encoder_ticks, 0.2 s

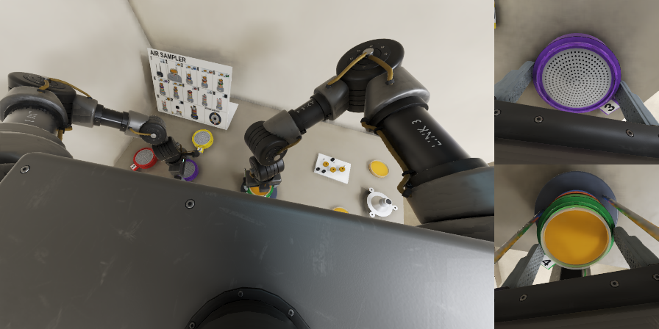R joints 85 -11 -119 118 -66 -17 20, 289 -4 138, 0 0 -100, 29 -96 0, 98. L joints 67 52 -122 111 -46 -30 -117, 333 354 20, 0 0 -100, -98 -19 0, 110. Torso joints 879. Base. Camera 108 12 750, 39 8 -92, 20 -98 0
3017,1924,689,3395,1292,1850,2273,98,2815,2636,664,3315,1522,1712,714,110,879,0,0,2048

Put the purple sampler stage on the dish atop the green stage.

3017,1924,689,3395,1292,1850,2273,98,2812,2635,665,3313,1526,1710,712,110,879,0,0,2048
